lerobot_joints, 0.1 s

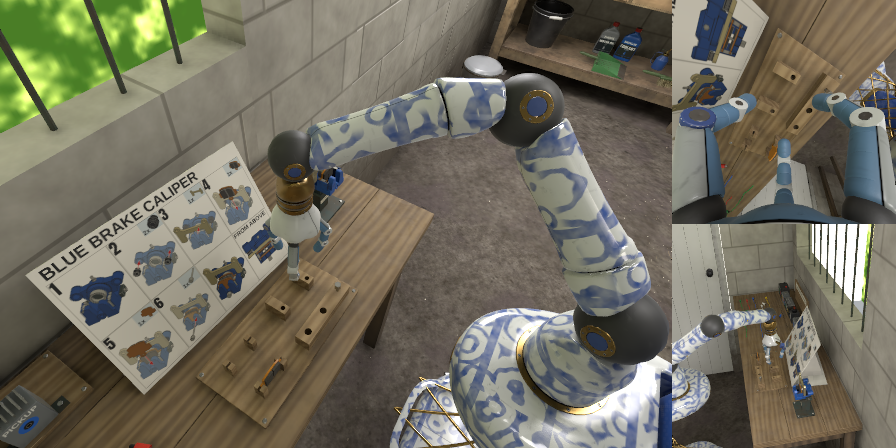R joints 27 48 59 86 -43 71 -140, 572 84 158, 1 -1 -100, -100 1 -1, 71, tips 0 -44 147, 38 22 146, -38 22 146. Torso joints 519. Base. Camera 299 450 786, 30 -58 -76, -85 -52 5
{"j1.pos": 26.5, "j2.pos": 47.8, "j3.pos": 59.0, "j4.pos": 86.0, "j5.pos": -43.4, "j6.pos": 70.6, "j7.pos": -140.4, "grip.pos": 50, "thumb_x.pos": 0.0, "thumb_y.pos": -43.6, "thumb_z.pos": 146.6, "index_x.pos": 38.0, "index_y.pos": 22.2, "index_z.pos": 146.5, "middle_x.pos": -37.7, "middle_y.pos": 21.9, "middle_z.pos": 146.4, "t1.pos": 519.4, "forward.pos": 0.0, "left.pos": 0.0, "turn_left.pos": 0.0}

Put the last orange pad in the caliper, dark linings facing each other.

{"j1.pos": 19.5, "j2.pos": 50.3, "j3.pos": 57.9, "j4.pos": 84.0, "j5.pos": -41.9, "j6.pos": 72.4, "j7.pos": -136.0, "grip.pos": 50, "thumb_x.pos": 0.0, "thumb_y.pos": -43.6, "thumb_z.pos": 146.7, "index_x.pos": 38.4, "index_y.pos": 22.3, "index_z.pos": 146.5, "middle_x.pos": -37.6, "middle_y.pos": 22.4, "middle_z.pos": 146.5, "t1.pos": 519.4, "forward.pos": 0.1, "left.pos": 0.1, "turn_left.pos": 0.0}
